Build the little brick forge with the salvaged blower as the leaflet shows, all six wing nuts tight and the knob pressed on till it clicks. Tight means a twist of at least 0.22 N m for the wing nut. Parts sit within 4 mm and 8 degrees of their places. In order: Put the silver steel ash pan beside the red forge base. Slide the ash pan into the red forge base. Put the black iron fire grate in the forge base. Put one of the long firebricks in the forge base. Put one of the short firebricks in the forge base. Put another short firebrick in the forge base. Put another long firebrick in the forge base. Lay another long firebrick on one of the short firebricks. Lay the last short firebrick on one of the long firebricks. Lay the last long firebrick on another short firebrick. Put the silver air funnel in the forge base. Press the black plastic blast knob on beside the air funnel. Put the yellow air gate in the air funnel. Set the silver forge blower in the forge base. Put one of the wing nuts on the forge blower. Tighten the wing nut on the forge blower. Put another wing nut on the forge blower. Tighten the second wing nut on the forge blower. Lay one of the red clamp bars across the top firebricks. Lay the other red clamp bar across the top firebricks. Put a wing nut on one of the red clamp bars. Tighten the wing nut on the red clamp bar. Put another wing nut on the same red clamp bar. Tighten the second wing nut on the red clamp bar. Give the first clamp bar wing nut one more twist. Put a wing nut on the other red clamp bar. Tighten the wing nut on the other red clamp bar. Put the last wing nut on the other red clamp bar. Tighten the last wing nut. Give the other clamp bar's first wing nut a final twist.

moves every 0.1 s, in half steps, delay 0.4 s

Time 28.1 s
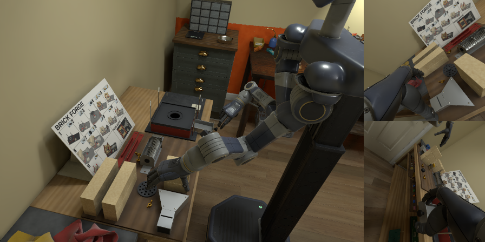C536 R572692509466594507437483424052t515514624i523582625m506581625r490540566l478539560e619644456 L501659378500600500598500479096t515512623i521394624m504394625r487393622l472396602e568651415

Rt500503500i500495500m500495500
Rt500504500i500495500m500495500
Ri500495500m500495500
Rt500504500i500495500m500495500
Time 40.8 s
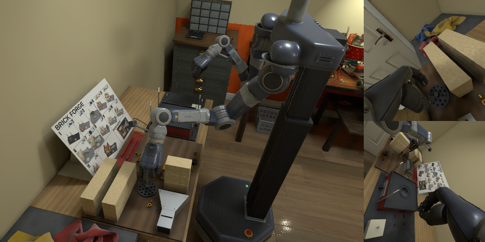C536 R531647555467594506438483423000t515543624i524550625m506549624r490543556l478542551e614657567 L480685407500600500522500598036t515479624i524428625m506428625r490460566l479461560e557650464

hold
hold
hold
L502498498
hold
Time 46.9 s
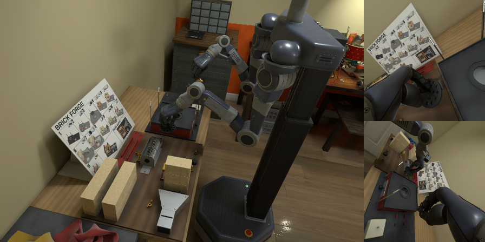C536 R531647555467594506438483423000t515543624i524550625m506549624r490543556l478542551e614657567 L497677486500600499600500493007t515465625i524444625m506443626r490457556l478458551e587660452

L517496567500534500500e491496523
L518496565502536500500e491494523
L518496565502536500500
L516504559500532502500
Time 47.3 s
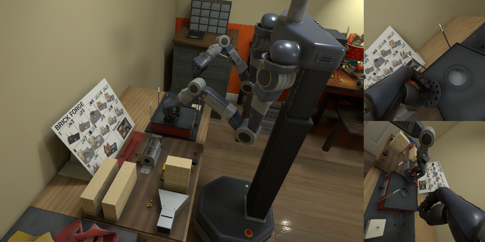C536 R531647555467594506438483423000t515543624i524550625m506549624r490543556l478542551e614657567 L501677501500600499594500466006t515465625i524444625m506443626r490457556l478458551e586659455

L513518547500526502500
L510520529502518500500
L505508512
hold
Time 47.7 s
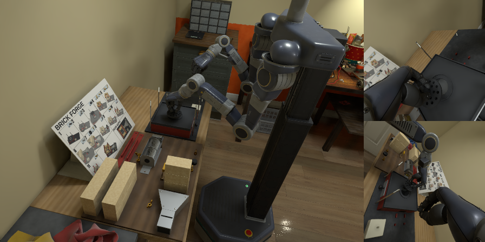C536 R531647555467594506438483423000t515543624i524550625m506549624r490543556l478542551e614657567 L504677516500600500581500442006t515465625i524444625m506443626r490457556l478458551e584658461

hold
hold
hold
L502498500500496502500
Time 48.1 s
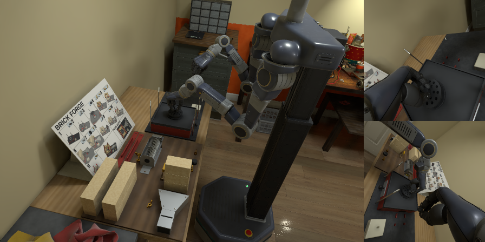C536 R531647555467594506438483423000t515543624i524550625m506549624r490543556l478542551e614657567 L506680522500600500575500433006t515465625i524444625m506443626r490457556l478458551e583658462

L502498500498494506500
L502502498
L502508498
L502512496
L502512498
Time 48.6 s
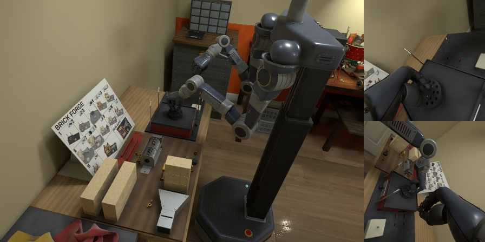C536 R531647555467594506438483423000t515543624i524550625m506549624r490543556l478542551e614657567 L506680522499600500576501435006t515465625i524444625m506443626r490457556l478458551e583658461

L502510498
L502506498
L502506498
L502506498
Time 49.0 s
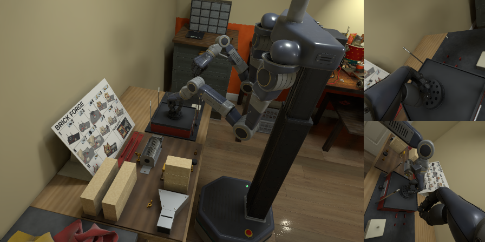C536 R531647555467594506438483423000t515543624i524550625m506549624r490543556l478542551e614657567 L506683522497600499576502436006t515465625i524444625m506443626r490457556l478458551e584658460

hold
hold
Lt501491497i499505498m500505497
Lt500501500i500501500m500501500
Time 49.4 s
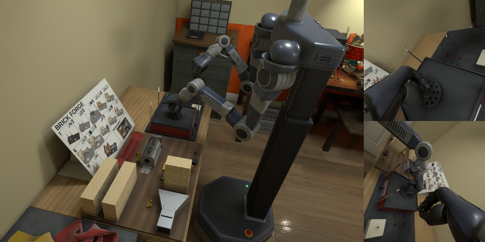C536 R531647555467594506438483423000t515543624i524550625m506549624r490543556l478542551e614657567 L506685522497600499576502436006t515465625i524444625m506443626r490457556l478458551e584658459

L502500498t500502500i500498500m500499500
Lt500503500i500497500m500497500
Lt500503500i500496500m500496500
Lt500507500i500491500m500491500r500501502l500501501
Lt500508500i499489500m500489500r501504504l500500503
Lt500506500i499492500m500492500r500501505l500501504
Lm500497500r500501503l501503504
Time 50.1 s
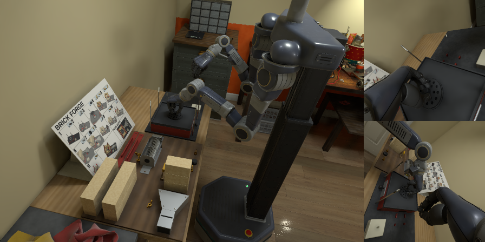C536 R531647555467594506438483423000t515543624i524550625m506549624r490543556l478542551e614657567 L506685522497600499576502436012t515468625i524441626m506441626r490457556l478458551e584658459

Lr500499505l501502505
hold
hold
Lr500500502l500500502
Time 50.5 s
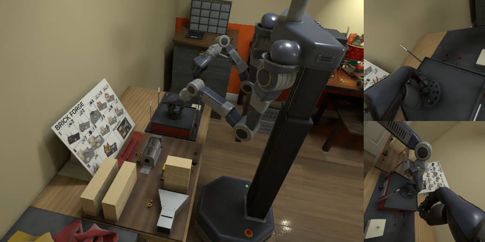C536 R531647555467594506438483423000t515543624i524550625m506549624r490543556l478542551e614657567 L506685522497600499576502436030t515476625i524431626m506430626r490459560l478459554e584658459

hold
Lr500501501
Lr500501501
hold
R496498504498506494500t503523489i496489495m499490494r500500501l500500501 L500484494t500507500i500492500m500493500
R485496513495516486500t505536479i494482491m498483490 L495454486500498500500t500515500i500484500m500484500
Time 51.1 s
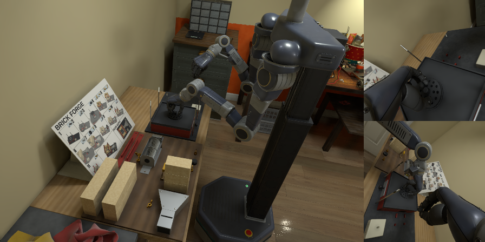C536 R531647555467594506438483423000t515543624i524550625m506549624r490543556l478542551e614657567 L506685522497600499576502436031t515476625i523431626m506430626r490459565l478461560e584658459

R483492519495522480500t507539474i494479488m499481487 L488446465502496502500t500515500i500485500
R495490518495526478500t507536476i494477488m500485490r500500499l500500499 L475464431502492504500m500490499
R509490515493526478500t506533477i493478488 L466484406502490502500
R519492513491524481500t506528480m499492494 L465490398502490502500
R529492510491524481500 L465492398502490504500
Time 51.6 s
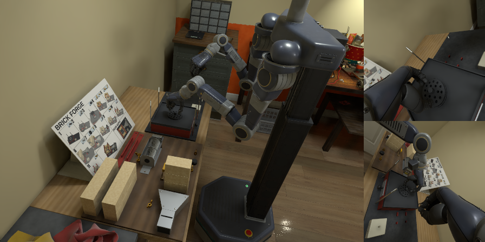C536 R529647558474596506431486429000t515548622i524550625m504544622r490543557l478542552e612655572 L505679520497600500577503436051t515486625i524420626m506420626r490460566l478461560e584658460

R541494509491524481500 L463494402502490504500
R536494506493518486500m499492495 L463494402502488504500
L463494400502488504500e492500505
L463494400502490504500
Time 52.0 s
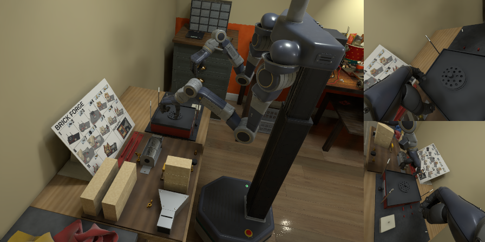C536 R532645561491600503417494444000t515553620i524548624m505539618r490543556l478542551e608652580 L497675500495600501581505442063t515492625i524414626m506414625r490460566l478461560e584659456

R502500498 L465494402502490504500
R502500498500500498500 L465494402502488504500
L463494402502488504500
L463494400500488504500
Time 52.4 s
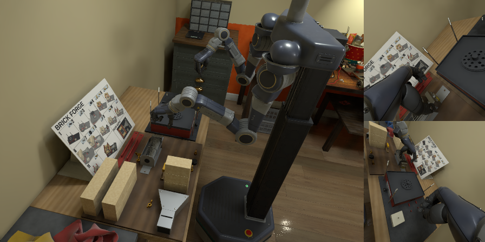C536 R538644562499600500412499453000t515553620i524548624m505539618r490543556l478542551e609652581 L489674479491600503586509449063t515492625i524414626m506414625r490460566l478461560e583659454

L465494400500490504500
L465492402502490504500
L463492402502488504500e436478506
L463494402502488504500e432476501
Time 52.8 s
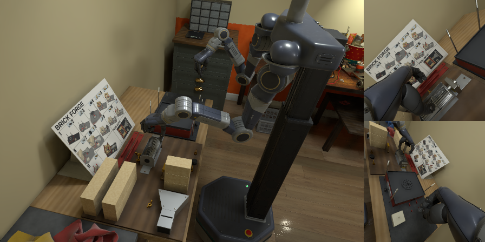C536 R538644562500600500412500453000t515553620i524548624m505539618r490543556l478542551e608651581 L480673457489599504590512457063t515492625i524414626m506414625r490460566l478461560e577658456

L465494402502490504500
L465494400500490504500
R502498500 L465492402500488504500
L465492402502488504500
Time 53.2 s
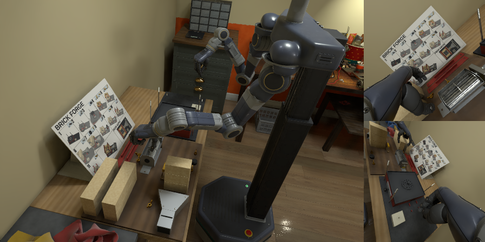C536 R538644562500600500412500453000t515553620i524548624m505539618r490543556l478542551e608651581 L472671435486599504592515465063t515492625i524414626m506414625r490460566l478461560e564655457

L466494404502488504500
L468502416500490504500
L478516437500492504500e472478470
L487520463e485488485
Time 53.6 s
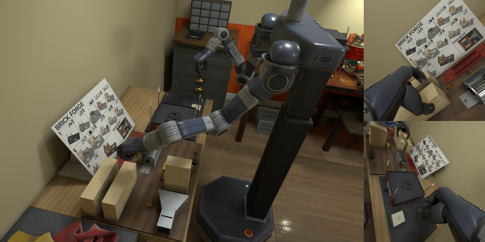C536 R538644562500600500412500453000t515553620i524548624m505539618r490543556l478542551e608651581 L464670413483598505595518473063t515492625i524414626m506414625r490460566l478461560e550649452

L497508486e496496494
L502500498
hold
hold
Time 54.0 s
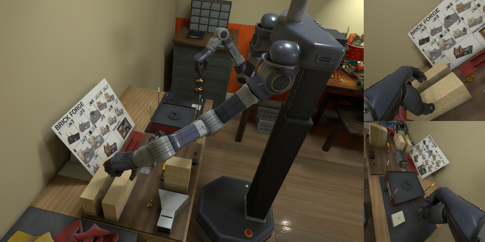C536 R538644562500600500412500453000t515553620i524548624m505539618r490543556l478542551e608651581 L457672397481598505596520479063t515492625i524414626m506414625r490460566l478461560e540642443

hold
L502522502
L502544504500498502500
L502546502
L500534502
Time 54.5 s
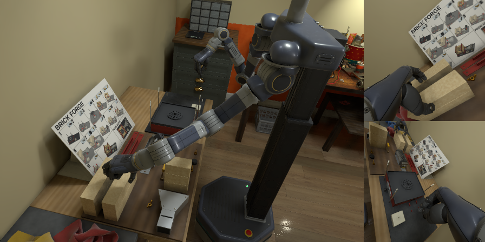C536 R538644562500600500412500453000t515553620i524548624m505539618r490543556l478542551e608651581 L457673396480598505596520479063t515492625i524414626m506414625r490460566l478461560e539642442

L502518500
hold
hold
hold
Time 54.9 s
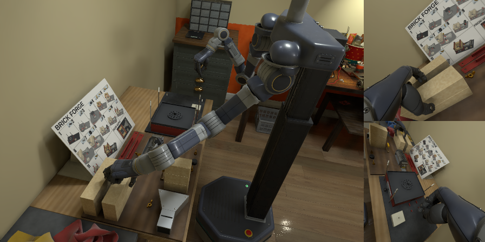C536 R538644562500600500412500453000t515553620i524548624m505539618r490543556l478542551e608651581 L457680396480598505596521480063t515492625i524414626m506414625r490460566l478461560e541644443

Lt500496500i500504500m500505500
hold
Lt500496500i500504500m500505500
Lt500496500i500504500m500505500
Li500504500m500505500
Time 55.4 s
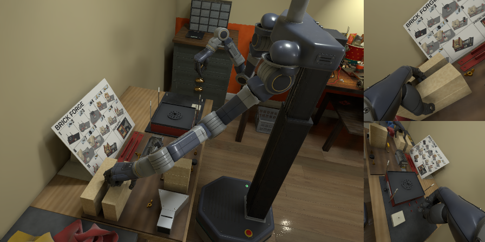C536 R538644562500600500412500453000t515553620i524548624m505539618r490543556l478542551e608651581 L457683396479598505596521480063t515492625i524414626m506414625r490460566l478461560e542644442

Lt500497500i500505500m500505500
Lt500496500i500505500m500499500
Li500501500
Lt500492499i500504499m500505499
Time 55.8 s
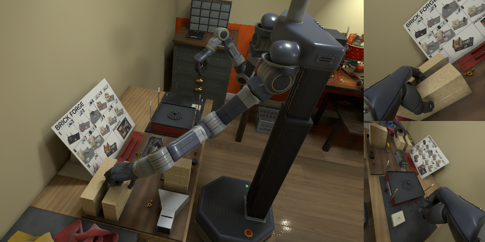C536 R538644562500600500412500453000t515553620i524548624m505539618r490543556l478542551e608651581 L457683396479598505596521480052t515487625i523420626m506420625r490460566l478461560e542644443

Lt502475494i499514497m500515496r500500498l501500498
Lt504459486i498523494m499522493r500500497
Lt505455483i498525494m499523492l501499497
Lt505454482i497527493m499525492r500500497
L505486512r500500497l501500497
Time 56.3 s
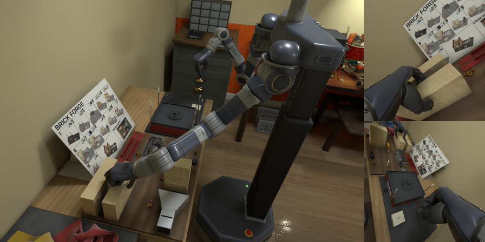C536 R538644562500600500412500453000t515553620i524548624m505539618r490543556l478542551e608651581 L457683396479598505596521480047t515484625i524422626m506422625r490460566l478461560e542644443

L508468530r500500497l500500498
L514458553t505453481i498525493m499523492r500500497l500500498
L521460581m499522492r500500497l500500498e535520550
L527468598e548524555
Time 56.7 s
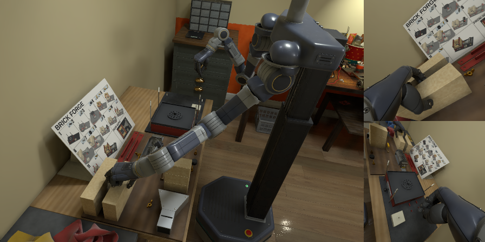C536 R538644562500600500412500453000t515553620i524548624m505539618r490543556l478542551e608651581 L457683397480598505596521480044t515483624i523424625m507424625r490460562l479460557e542644442

L527474600r500499498l500499498e555524546
L527478600e557522536
L525478599e556520530
L525476599500502500500r499499499l500499499e554518522
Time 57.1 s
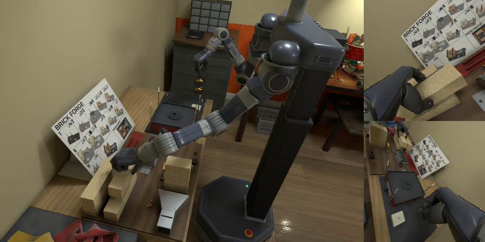C536 R538644562500600500412500453000t515553620i524548624m505539618r490543556l478542551e608651581 L460675411479598504596521480044t515483625i523425625m506425625r490460559l479460554e547648450

L527476598e551514517
L527476598e547512513
L527476600r500499499e541510511
L527476600e535506510
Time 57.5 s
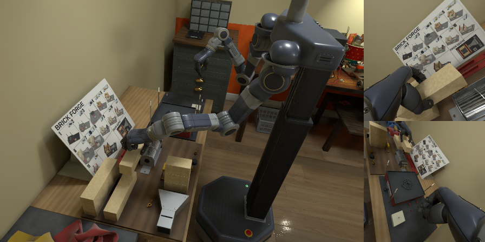C536 R538644562500600500412500453000t515553620i524548624m505539618r490543556l478542551e608651581 L465671433479598504596521480044t515483625i523425625m506425625r490459557l479459552e560653459

L525478599e529502510
L525478599e523500513
L527476598e517498517
L527476598e511496521
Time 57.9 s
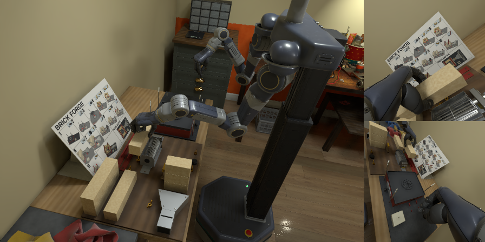C536 R538644562500600500412500453000t515553620i524548624m505539618r490543556l478542551e608651581 L471666455479598504596521479044t515483625i523425625m506425625r490458556l478458552e572656462

L527476598e508494526
L527476598e504490532
L527476598
L527476598
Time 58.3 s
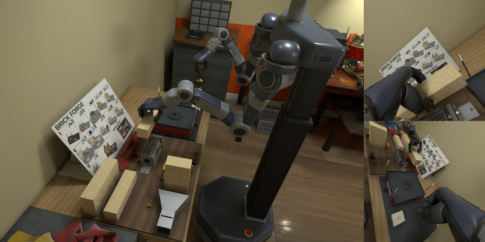C536 R538644562500600500412500453000t515553620i524548624m505539618r490543556l478542551e608651581 L476662477479598504596521480044t515483625i523425625m506425625r490458556l478458551e578656464

L527476598
L524484597
L524498595
L521526577
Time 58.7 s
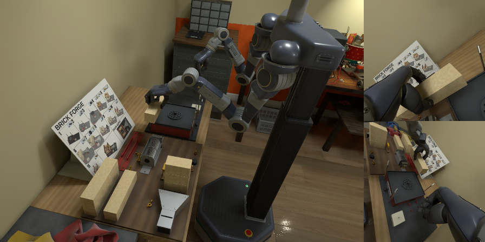C536 R538644563500600500412500453000t515553620i524548624m505539618r490543556l478542551e608651581 L481658500479598504596521480044t515483625i523425625m506425625r490458556l478458551e579655470

L515564549e518506495
L507582522
L504576504
L502550496
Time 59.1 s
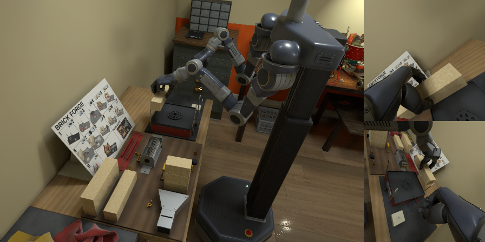C536 R538644563500600500412500453000t515553620i524548624m505539618r490543556l478542551e608651581 L486656522479598504596521479044t515483625i523425625m506425625r490458556l478458551e580651478

L502520496
hold
L504496498
hold
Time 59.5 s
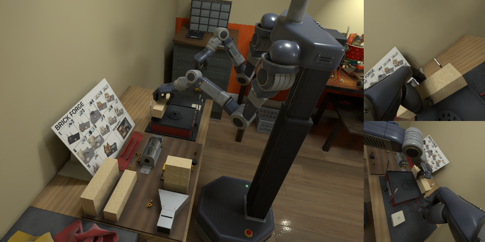C536 R538644563500600500412500453000t515553620i524548624m505539618r490543556l478542551e608651581 L488673526480598504596521479044t515483625i523425625m506425625r490458556l478458551e583653474

hold
Lt504453481r500499500l500500499
L502496496
hold
hold
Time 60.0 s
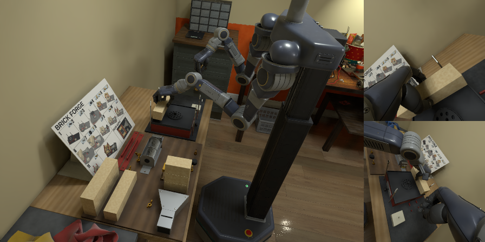C536 R538644563500600500412500453000t515553620i524548624m505539618r490543556l478542551e608651581 L488675526479598504596521479044t515483625i523425625m506425625r490458556l478458551e583654473

hold
L502496496500500494500
L500496498499500488500
L500502498
L502510498
L502512498
L502512498500500500500
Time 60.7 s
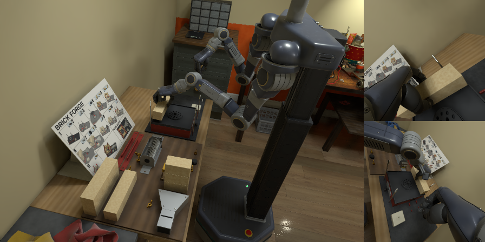C536 R538644563500600500412500453000t515553620i524548624m505539618r490543556l478542551e608651581 L488675526481598504596519479044t515483625i523425625m506425625r490457556l478459551e583654473

L502512496
L502510496
L500506498
L498502500
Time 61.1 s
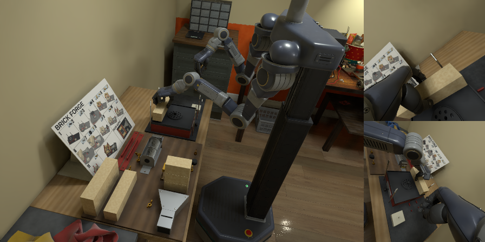C536 R538644563500600500412500453000t515553620i524548624m505539618r490543556l478542551e608651581 L488677526485599504597516479044t515483625i523425625m506425625r490457556l478459551e582653474

L498500500
L500500498
hold
hold
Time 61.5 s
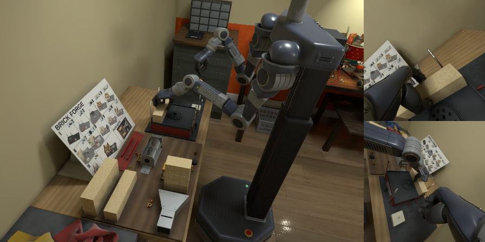C536 R538644563500600500412500453000t515553620i524548624m505539618r490543556l478542551e608651581 L487680526485599503597515479044t515483625i523425625m506425625r490457556l478459551e582654473

hold
L502500498t501474494i499512498m500512497
Lt501500500i500501500m500501500
Lt500501500i500498500m500499500
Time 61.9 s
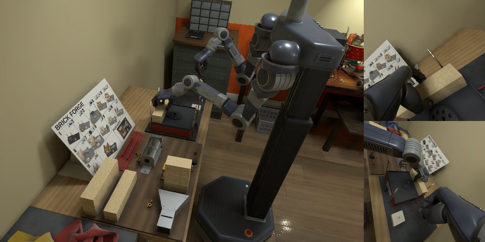C536 R538644563500600500412500453000t515553620i524548624m505539618r490543556l478542551e608651581 L487681526485599504597516479044t515483625i523425625m506425625r490457556l478459551e582653474

Lt500502500i500497500m500497500
Lt500502500i500496500m500496500
Lt500508499i500493500m500492500r500501502l500501501
Lt500510499i500490500m500490500r500500504l501502505
L502498498t500506500i500494500m500494500r500501504l501501504
Lt500501500m500498500r500503504l501502504
